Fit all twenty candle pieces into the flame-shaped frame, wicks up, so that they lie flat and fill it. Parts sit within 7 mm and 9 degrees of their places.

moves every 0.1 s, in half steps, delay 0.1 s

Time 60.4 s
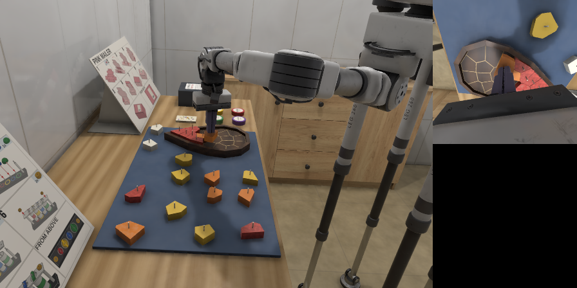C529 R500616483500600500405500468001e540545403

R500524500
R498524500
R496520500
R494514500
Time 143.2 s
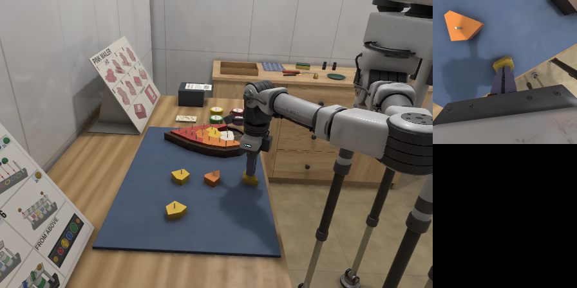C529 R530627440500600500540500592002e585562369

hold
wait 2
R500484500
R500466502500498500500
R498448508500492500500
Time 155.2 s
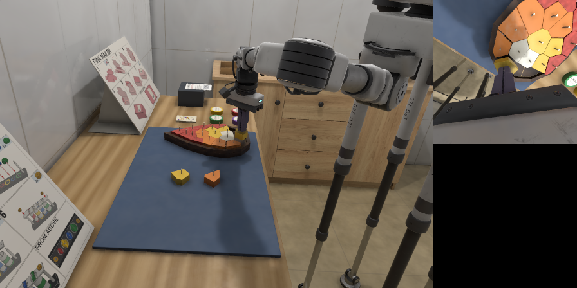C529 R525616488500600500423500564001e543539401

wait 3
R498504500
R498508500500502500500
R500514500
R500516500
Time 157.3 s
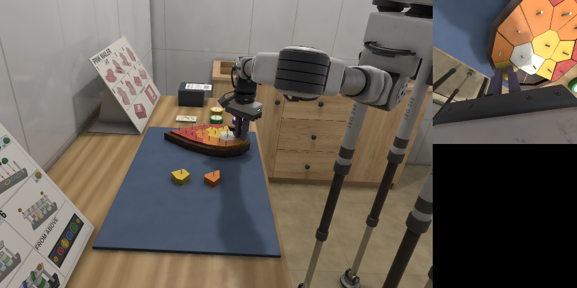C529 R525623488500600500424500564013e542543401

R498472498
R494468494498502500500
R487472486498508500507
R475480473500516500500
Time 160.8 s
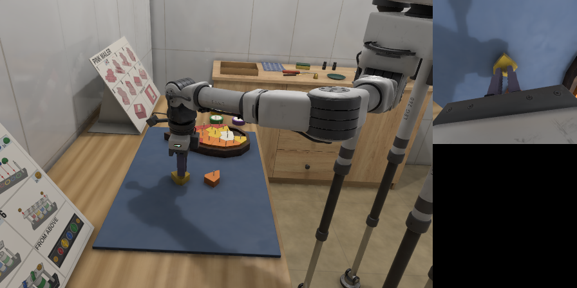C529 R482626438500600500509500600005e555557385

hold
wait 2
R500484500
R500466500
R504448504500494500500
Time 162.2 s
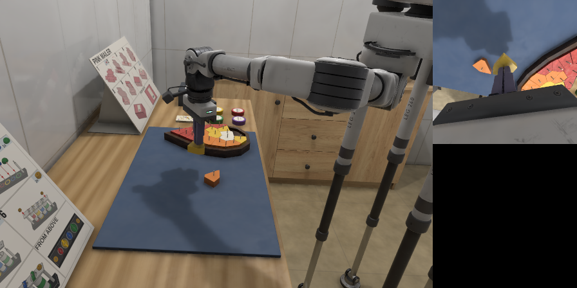C529 R493610454500600500443500582001e554543388

R553500576500406498500
R553500576500408498500
R553500576500408500500e473498527
R555500576500406500500e469506529
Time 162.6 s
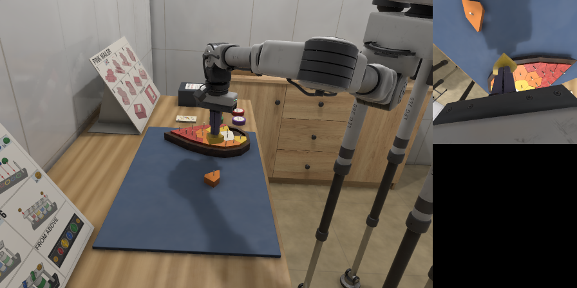C529 R505610471500600499404500528001e550536395

R553500576502406498500e469492539
R553498576500408498500e464502541
R553500574500410498500e464502545
R544504562500422500500e472492545
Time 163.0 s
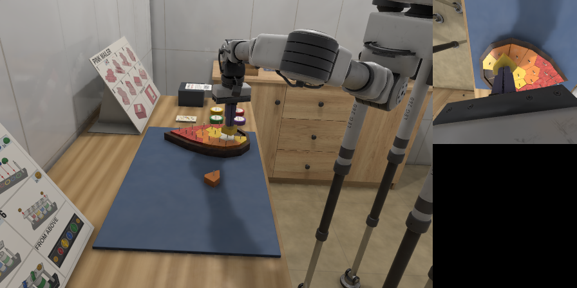C529 R517610488500600500408500460001e543536403

R534510547500440500500e475504535
R521516531500462500500e477530519
R511522518500478500500e482530511
R504520508
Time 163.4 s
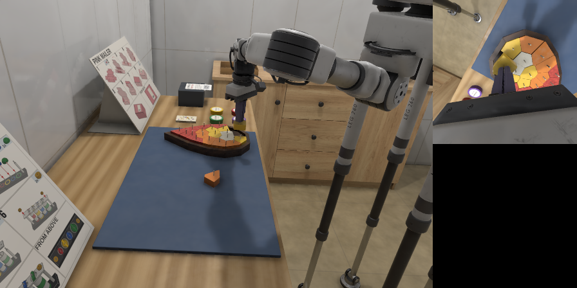C529 R524612498500600500435500424001e537538410

R502514502
R502510500
R500504500502498500500
hold
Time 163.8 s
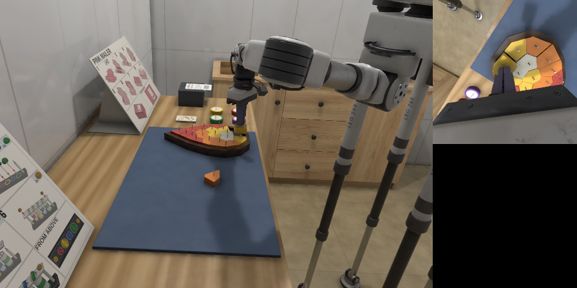C529 R525616499500600500438500422001e536541411

R500500500500500500500
hold
hold
hold
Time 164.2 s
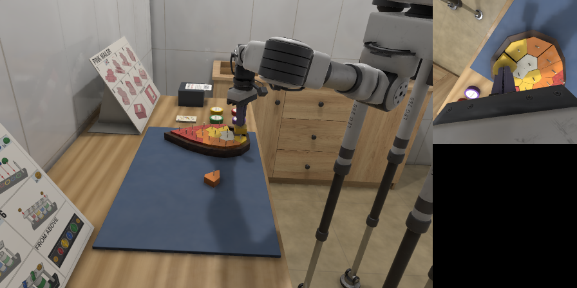C529 R525616499500600500439500421001e536541411

R500502500
R500506500
R500512502
R500516500
R498514498
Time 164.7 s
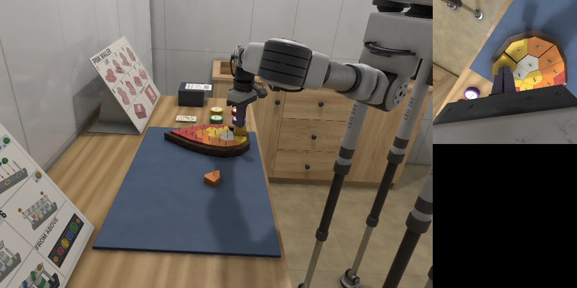C529 R525618500500600500438500421001e535541411

R498508498
R498512500
R500518498
R502516498
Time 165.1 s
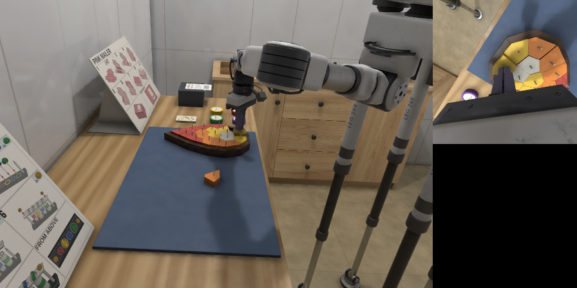C529 R524621499500600500438500421001e535543411

R502512498500498500512
hold
R500502500500500500500
hold
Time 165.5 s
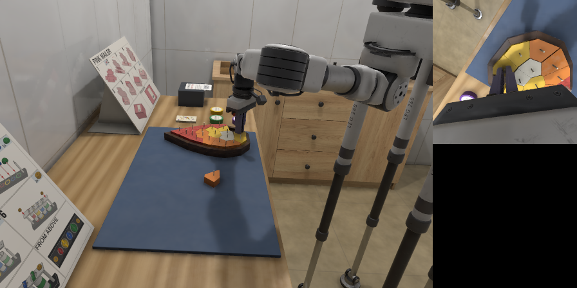C529 R525623499500600500439500421013e535544411

hold
hold
R500484500
R498470498
R498468492500504500500
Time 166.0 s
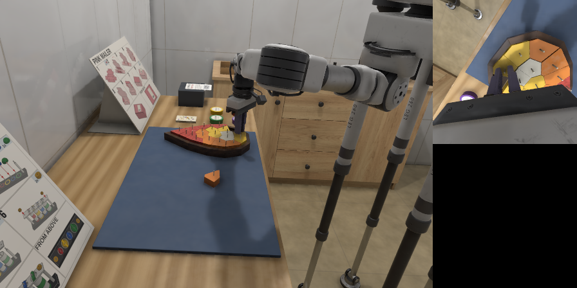C529 R525622499500600500439500421013e535543411

R495474484500512500507
R489480466500524500500
R480488445500536500500
R473494423500552500500
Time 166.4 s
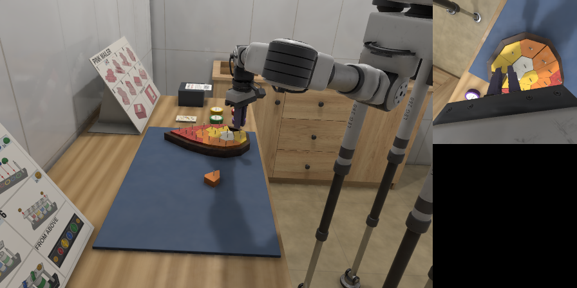C529 R523616495500600500432500427013e538541407

R468498405500564500500
R464500397500568500500
R464500397500570502500
R464500397500572502500
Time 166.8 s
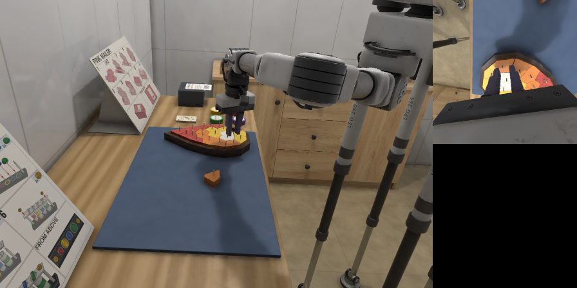C529 R517615476500600500407500463020e549544392

R464502397500572500500
R464506395500570500500
R466512399500568500500
R471518415500558502500
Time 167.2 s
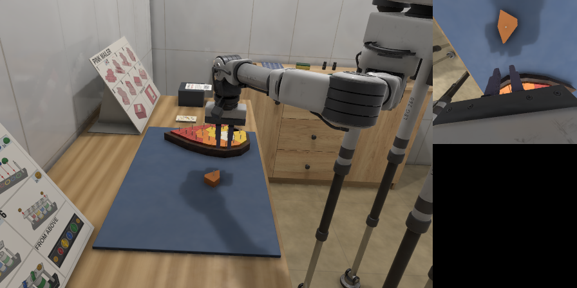C529 R509615453500600500401500514020e562549380

R478522435498546502500
R484524457498530500500
R493520476500518500500
R498514490
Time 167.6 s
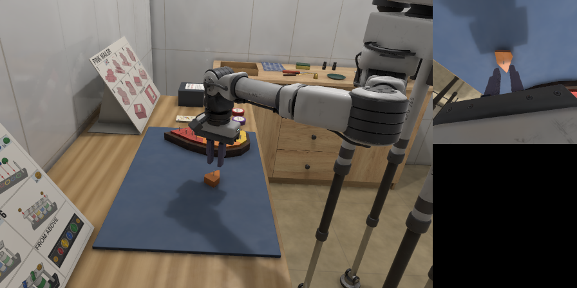C529 R504620439500600500412500547020e569553376

R498508498
hold
R500500502
hold
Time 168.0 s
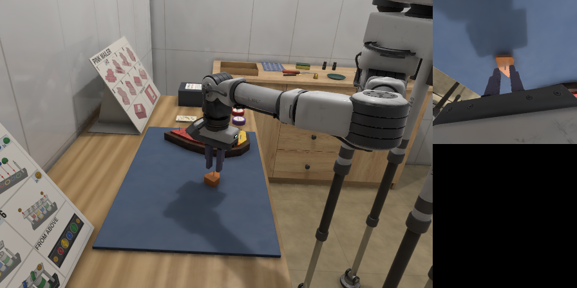C529 R504622437500600500413500550020e570555375

hold
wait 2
R500512500
R500524500
R502524500
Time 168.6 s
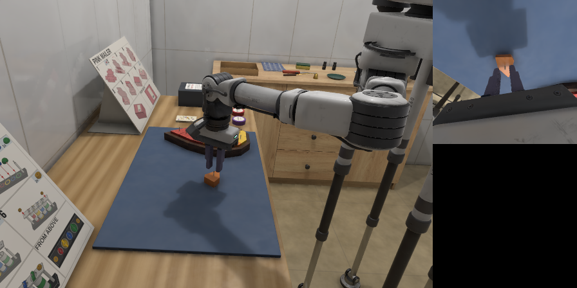C529 R504623437500600500413500550020e570555375

R502516500
R500508500
hold
hold
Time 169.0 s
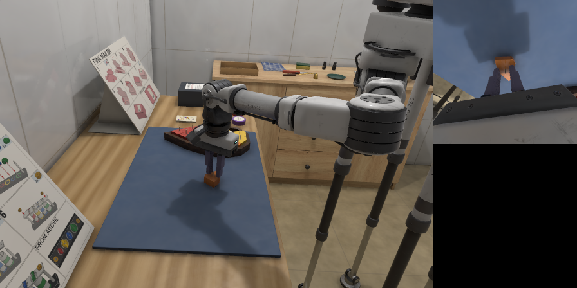C529 R504626437500600500413500550020e569557375

R500500500500500500480
hold
hold
hold
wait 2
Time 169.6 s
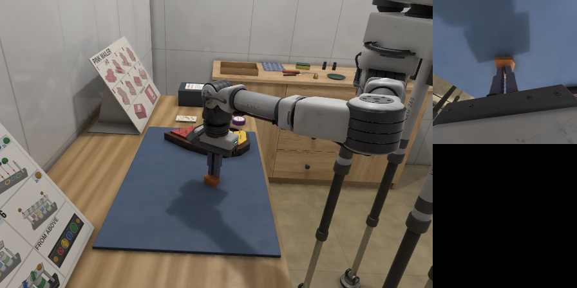C529 R504626437500600500413500550002e569557375

hold
hold
R500484500
R500466502
R502448508500496500500
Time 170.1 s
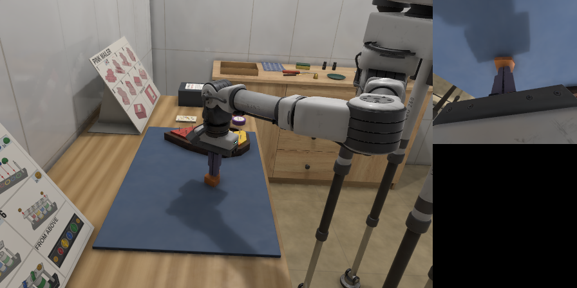C529 R504625437500600500413500550001e569556375

R505440518498492500500
R510444540500482500500
R514458562500470498500
R521476589500458498500
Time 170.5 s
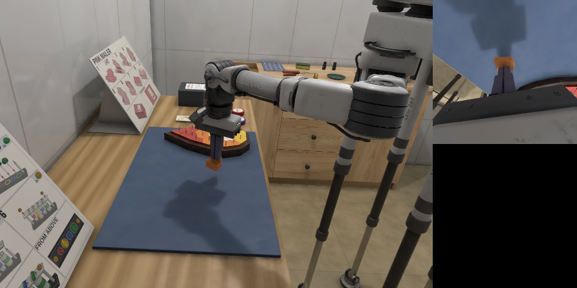C529 R505614442500600500410500543001e568550377

R526488611500448500500
R531496619500444500500e432484555
R531500619500442498500
R531500619500442498500
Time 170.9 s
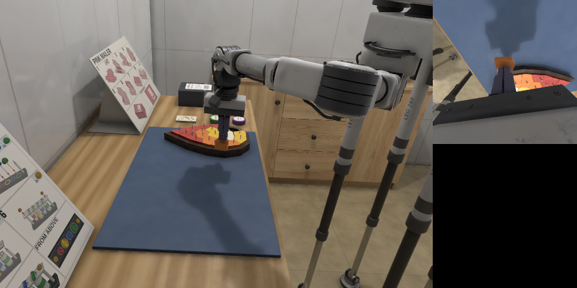C529 R510610464500600500400500509001e556545386

R529500619500442500500
R529500619500442500500
R528500615500444500500
R524504597500452500500
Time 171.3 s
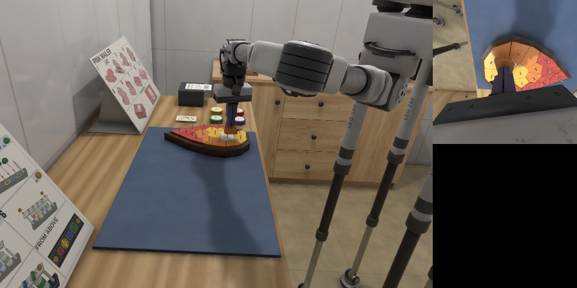C529 R517610490500600499406500467001e541540404

R519510575502464500500
R512516550502476500500
R507522528500486500500
R502520512
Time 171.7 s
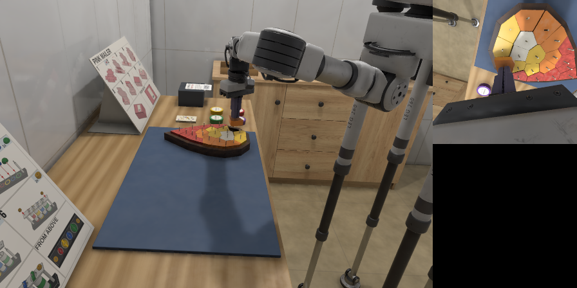C529 R521612507500600500419500442001e533538419

R500516502
hold
R500504500
hold
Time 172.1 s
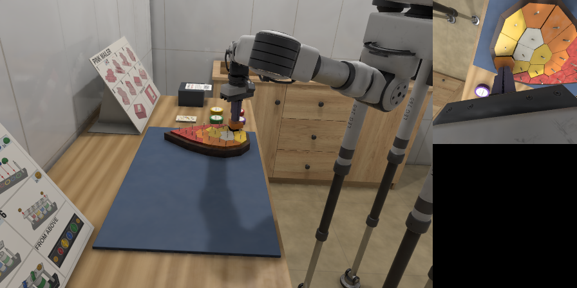C529 R521616508500600500420500440001e531540420

hold
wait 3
R498502500500498500500
R498504500
R500510500
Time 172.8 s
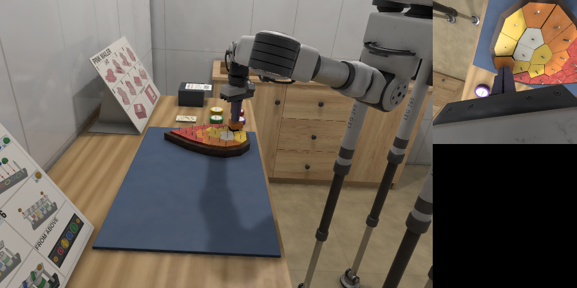C529 R521616509500600500420500440001e531540421

R500514500
R498512500
R498510500
R498514500
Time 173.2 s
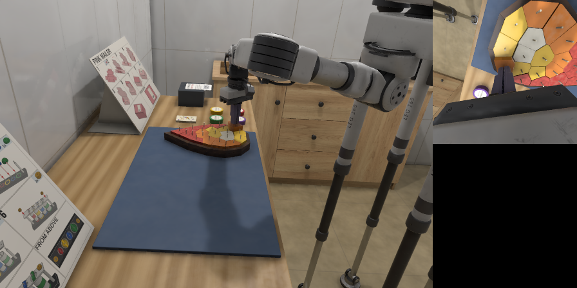C529 R521619508500600500421500439001e531541421

R500518500
R500516500
R500510500
hold
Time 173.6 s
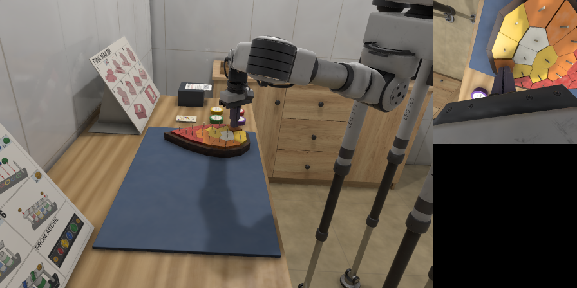C529 R520622508500600500420500439001e530542421

R500502500
hold
hold
R500500498500500500512
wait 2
